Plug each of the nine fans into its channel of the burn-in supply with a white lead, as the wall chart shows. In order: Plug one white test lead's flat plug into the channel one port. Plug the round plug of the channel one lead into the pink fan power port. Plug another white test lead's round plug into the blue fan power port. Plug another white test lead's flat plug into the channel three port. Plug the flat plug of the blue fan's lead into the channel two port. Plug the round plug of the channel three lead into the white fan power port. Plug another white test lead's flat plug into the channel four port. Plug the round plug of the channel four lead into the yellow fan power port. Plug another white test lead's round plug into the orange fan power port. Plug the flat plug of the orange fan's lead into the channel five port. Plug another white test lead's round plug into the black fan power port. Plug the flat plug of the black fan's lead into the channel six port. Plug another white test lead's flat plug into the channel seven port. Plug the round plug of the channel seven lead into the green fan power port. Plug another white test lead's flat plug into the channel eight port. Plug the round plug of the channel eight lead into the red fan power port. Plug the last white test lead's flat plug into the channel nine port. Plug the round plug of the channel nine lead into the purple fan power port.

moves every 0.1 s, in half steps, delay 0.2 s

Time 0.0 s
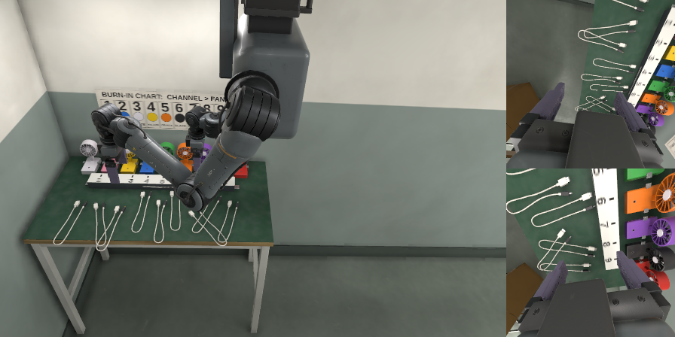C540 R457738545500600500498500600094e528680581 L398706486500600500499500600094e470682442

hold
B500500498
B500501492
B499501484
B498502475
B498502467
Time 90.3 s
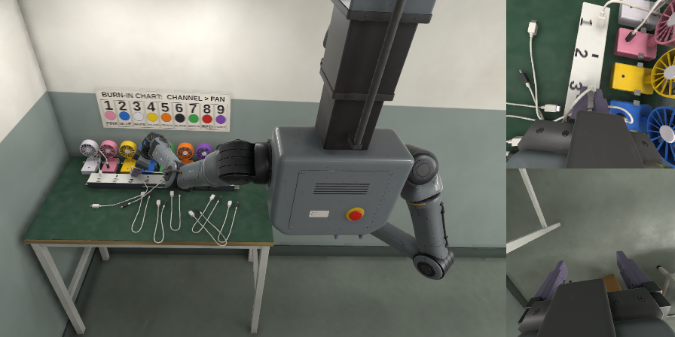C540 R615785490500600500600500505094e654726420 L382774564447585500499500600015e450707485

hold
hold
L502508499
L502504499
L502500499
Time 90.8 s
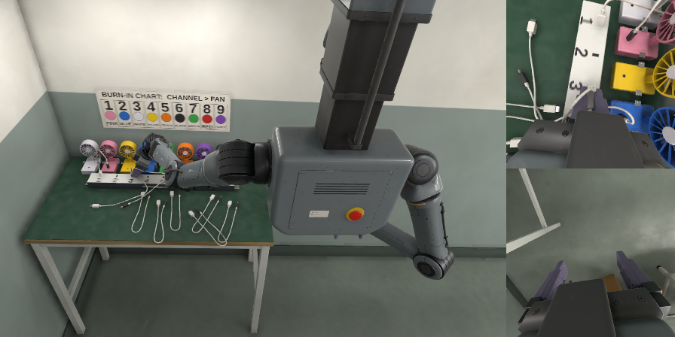C540 R615785490500600500600500505094e654726420 L382775564447585499499500600015e450706485

L502498499
hold
L503496501
hold
hold
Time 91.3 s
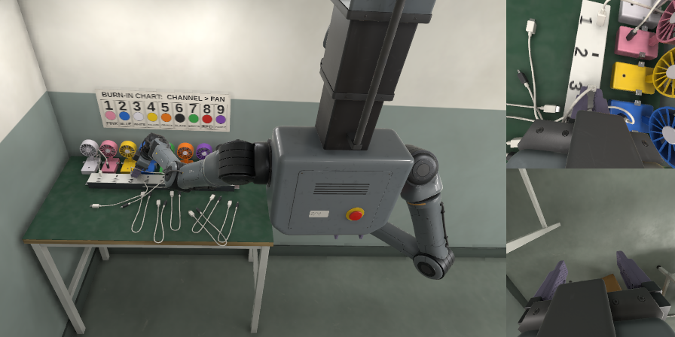C540 R615784490500600500600500505094e654726420 L382775564448585500500500600015e450707485

L503496501500500500515
L503496501500500500511
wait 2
L500500500
hold
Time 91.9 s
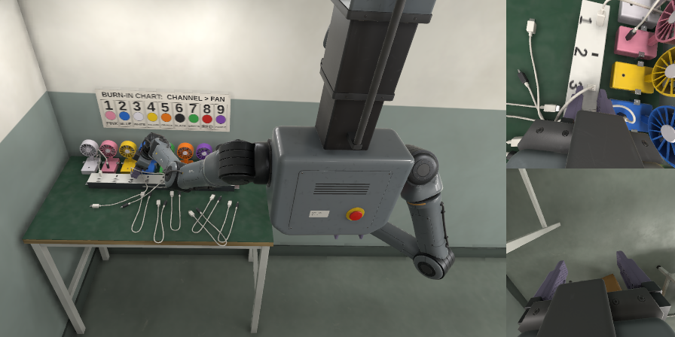C540 R616784490500600500600500505094e654726420 L382775564448585500500500600030e450707485

hold
hold
L504486499e490502489
L508468499
L510452499
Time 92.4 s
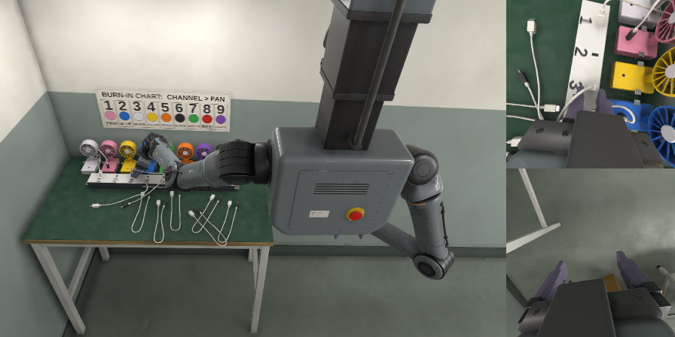C540 R616784490500600500600500505094e654726420 L382775564448585500500500600026e450707485

L517442500
L519438500
L517438500
L513450500
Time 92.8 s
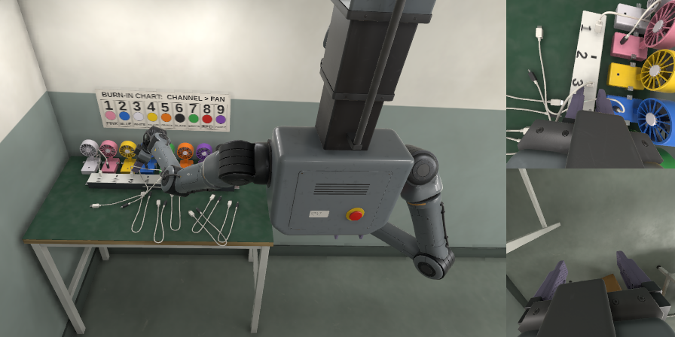C540 R616784490500600500600500505094e655727420 L385765564448585500500500600026e448708480

L508464499
L504482501
hold
L500500500
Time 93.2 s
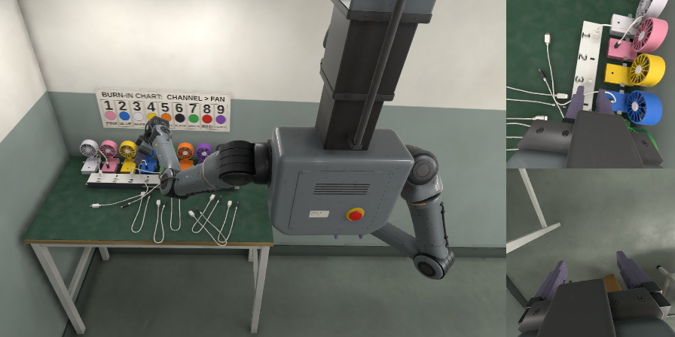C540 R616784490500600500600500505094e655727420 L387754564448585500500500600026e447709478

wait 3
L501500497 B501500500
B503500501
L502500495 B504501501
L502500495 B504501501
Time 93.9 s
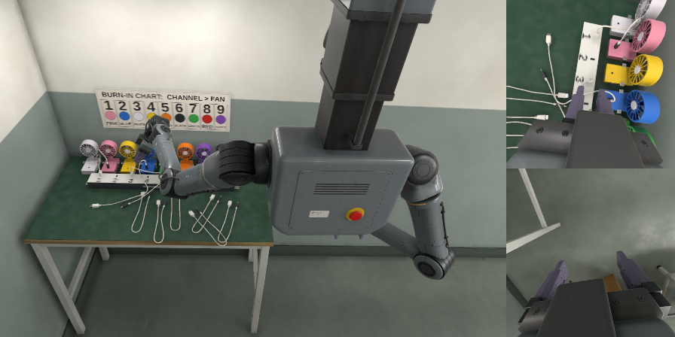C540 R616784490500600500600500505094e655727421 L388753564448585500500500600026e447709478

L504500492 B505501501
L505500490 B506501501
L506500492500502500500 B507501501
L505500490 B507501501
